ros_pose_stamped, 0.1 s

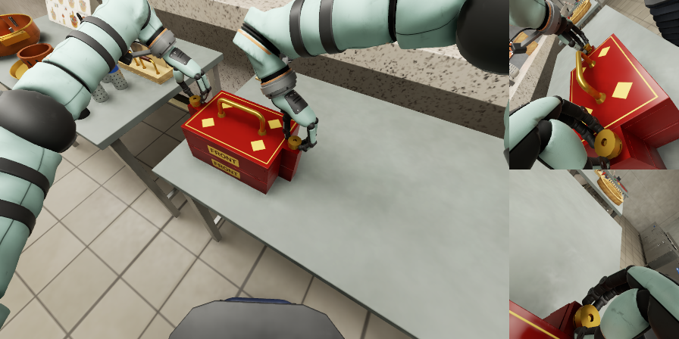R 509 -72 138, 0 0 -100, -66 -75 0, 24, tips 10 19 104, 21 54 105, 6 59 106. L 651 177 138, 0 0 -100, 19 98 0, 18, tips 7 -23 103, 20 -58 106, 5 -50 104. Base. Camera 204 4 473, 55 3 -83, 4 -100 -1
right_pose: {position: {x: 0.5094, y: -0.0722, z: 0.1378}, orientation: {x: -0.936, y: 0.353, z: 0.002, w: 0.001}}
right_gripper: {position: 0.0243}
right_thumb: {thumb_x: 0.0104, thumb_y: 0.0194, thumb_z: 0.1042}
right_index: {index_x: 0.0205, index_y: 0.0540, index_z: 0.1049}
right_middle: {middle_x: 0.0055, middle_y: 0.0586, middle_z: 0.1056}
left_pose: {position: {x: 0.6507, y: 0.1768, z: 0.1384}, orientation: {x: 0.098, y: 0.995, z: 0.001, w: 0.002}}
left_gripper: {position: 0.0183}
left_thumb: {thumb_x: 0.0068, thumb_y: -0.0232, thumb_z: 0.1028}
left_index: {index_x: 0.0203, index_y: -0.0580, index_z: 0.1055}
left_middle: {middle_x: 0.0055, middle_y: -0.0501, middle_z: 0.1041}
base: {forward: 0.0000, left: 0.0000, turn_left: 0.000}

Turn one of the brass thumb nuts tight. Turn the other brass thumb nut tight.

right_pose: {position: {x: 0.5089, y: -0.0715, z: 0.1380}, orientation: {x: -0.935, y: 0.354, z: 0.002, w: 0.001}}
right_gripper: {position: 0.0291}
right_thumb: {thumb_x: 0.0115, thumb_y: 0.0169, thumb_z: 0.1043}
right_index: {index_x: 0.0205, index_y: 0.0585, index_z: 0.1049}
right_middle: {middle_x: 0.0055, middle_y: 0.0621, middle_z: 0.1056}
left_pose: {position: {x: 0.6497, y: 0.1783, z: 0.1383}, orientation: {x: 0.097, y: 0.995, z: 0.001, w: 0.002}}
left_gripper: {position: 0.0282}
left_thumb: {thumb_x: 0.0136, thumb_y: -0.0165, thumb_z: 0.1037}
left_index: {index_x: 0.0203, index_y: -0.0624, index_z: 0.1050}
left_middle: {middle_x: 0.0055, middle_y: -0.0575, middle_z: 0.1041}
base: {forward: 0.0000, left: 0.0001, turn_left: 0.000}
